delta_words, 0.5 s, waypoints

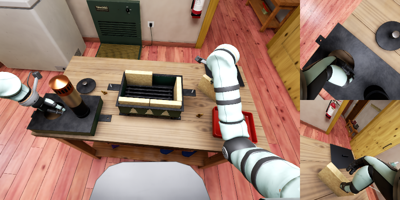R 293 481 401, 0 100 -1, 79 0 62, 32, tips 13 17 104, 20 62 105, 5 61 105. L -368 540 276, 83 55 -8, 55 -84 -4, 0, tips 14 -41 99, 21 -51 107, 7 -50 108. Base. Camera 599, 0 85 52, 100 0 0

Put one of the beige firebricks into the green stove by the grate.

R down 30 away 2 ccw 1 open 1t500500500i500500500m500500500 L up 2 tipaway 0 open 1t501495498i498511497m499509496
